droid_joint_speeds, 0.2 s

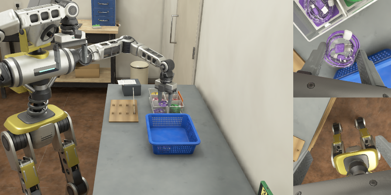R joints 140 11 -90 93 -40 97 -95, 278 22 419, 0 0 -100, 0 -100 0, 110. L joints 21 95 -33 92 -86 78 -85, 343 542 105, 0 0 -100, 100 9 0, 52. Torso joints 448. Base. Camera 1290 -627 805, -62 67 -41, 72 69 4

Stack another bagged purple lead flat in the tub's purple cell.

[0.00, -0.01, 0.00, -0.01, 0.00, 0.00, 0.00, 0.00, -0.04, 0.85, -0.90, 0.09, 0.83, -0.87, -0.69, 0.52, 0.000, 0.000, 0.000, 0.00]
